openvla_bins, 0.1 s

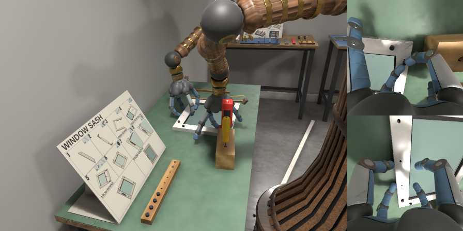R 73 -26 1394, 27 89 37, 39 25 -89, 80, tips 0 -51 178, 48 0 178, 0 49 179, -50 -1 179. L 210 63 1202, 7 89 44, 53 34 -78, 7, tips 0 13 162, 132 0 169, 0 -14 162, -131 0 168. Base. Camera 653, -6 -89 -46

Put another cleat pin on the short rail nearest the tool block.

128 128 128 128 128 128 104 128 128 128 128 128 128 128 128 128 128 128 128 128 128 128 128 128 128 0 128 128 128 128 128 128 128 128 128 128 128 128 128 128 128
